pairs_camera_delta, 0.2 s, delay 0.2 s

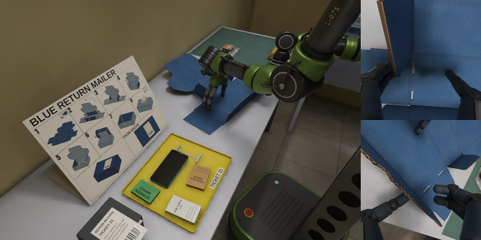R 345 -154 1095, -31 37 87, -21 -92 32, 42, tips 0 -29 129, 12 30 130, -12 30 131. L 156 -92 1086, -3 75 66, 67 -48 57, 101, tips 0 60 145, 12 -58 147, -12 -59 147. Base. Camera 667, 1 -75 -66

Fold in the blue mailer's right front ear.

R: position x=+82 y=-20 z=+50 rotation rx=-14.1 ry=+7.4 rz=+0.2 grip=+2 thumb thumb_x=+0 thumb_y=-2 thumb_z=+0 index index_x=+0 index_y=+1 index_z=+0 middle middle_x=+0 middle_y=+0 middle_z=+0 | L: position x=+2 y=+12 z=+6 rotation rx=-0.4 ry=+0.8 rz=+0.4 grip=-1 thumb thumb_x=+0 thumb_y=-3 thumb_z=+1 index index_x=+0 index_y=+0 index_z=+0 middle middle_x=+0 middle_y=+3 middle_z=+0 | base forward=+0 left=+0 turn_left=+0.0
